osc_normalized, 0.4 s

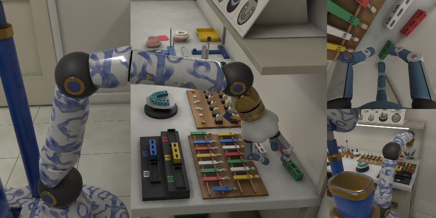R 599 -27 58, 50 6 -86, 85 15 50, 34, tips 0 -25 147, 22 12 147, -22 13 147. Base. Camera 285 -687 596, 5 85 -52, 100 -6 0

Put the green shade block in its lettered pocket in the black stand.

[0.285, -0.028, -0.032, 0.034, 0.000, 0.029, 0.52, 0.000, 0.000, 0.000, 0.000, 0.000, 0.000, 0.000, 0.000, 0.000, 0.000, 0.000, 0.000]
